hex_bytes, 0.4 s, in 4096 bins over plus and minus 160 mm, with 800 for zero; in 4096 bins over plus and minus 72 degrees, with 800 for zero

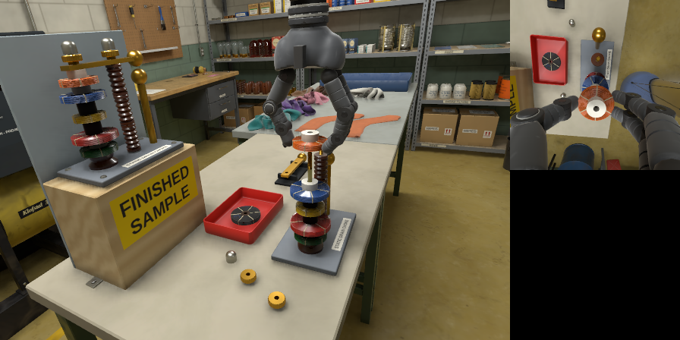R 80 179 519, 0 100 0, 90 0 -44, 53, tips 0 -38 176, 15 37 178, -15 37 178. Base. Camera 1306, -3 41 91, 100 8 0

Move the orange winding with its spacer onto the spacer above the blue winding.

7FD7F28A3800800800C03800800800800800800800800800800800800
